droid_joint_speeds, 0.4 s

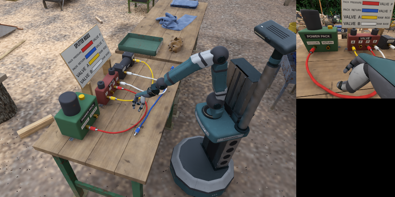R joints 13 3 126 8 58, 564 -81 926, 42 43 -80, 54 -83 -15, 18, tips 15 24 125, 15 70 125, 6 44 74. Torso joints 476. Base. Camera 715 839 1872, -18 -71 -68, -97 24 0

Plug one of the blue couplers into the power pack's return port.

[-0.31, 0.17, 0.20, -0.52, -0.46, 0.81, 0.000, 0.000, 0.000, 0.000, 0.000, 0.000, 0.000, 0.000, 0.000, 0.000, 0.000, 0.000, 0.000]
